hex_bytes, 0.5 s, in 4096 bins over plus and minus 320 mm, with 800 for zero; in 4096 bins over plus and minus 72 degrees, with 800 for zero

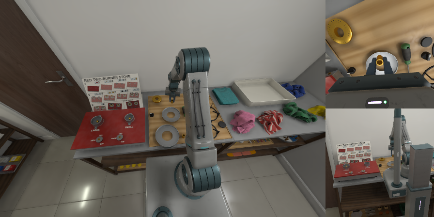R 76 645 608, 0 100 0, 99 0 -15, 19. Base. Camera 760, 0 78 63, 100 0 0

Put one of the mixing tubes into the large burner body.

6644A779F8078096E3FF2800800800
